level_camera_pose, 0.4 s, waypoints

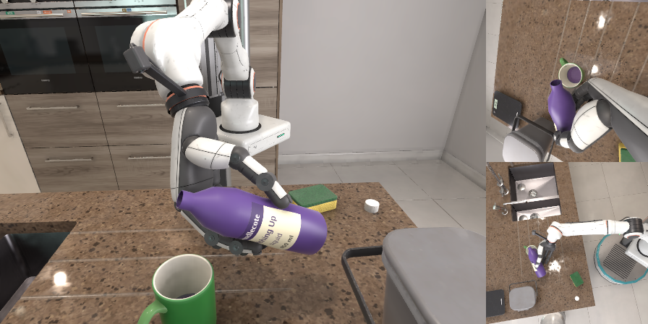R 19 249 325, 80 36 -47, -47 87 -13, 53, tips 23 26 177, 29 100 178, 5 102 178, -18 93 172, -40 96 155. Camera 1310, -1 44 90, 100 2 0
R505562331580536453453587487053t500500500i500500500m500500500r500500500l500500500

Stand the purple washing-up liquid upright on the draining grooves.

R497563340551563441418555488039t500521496i499488497m500492498r500498500l500501500
